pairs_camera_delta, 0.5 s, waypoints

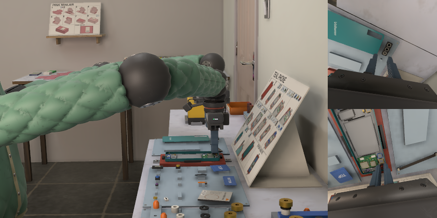R 160 125 1533, 3 98 19, 3 -19 98, 9. L 176 53 1724, 3 99 14, 99 -5 16, 28. Camera 1269, -3 -98 -19

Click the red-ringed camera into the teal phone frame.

R: position x=+0 y=-2 z=+0 grip=+15 | L: position x=+0 y=+0 z=+0
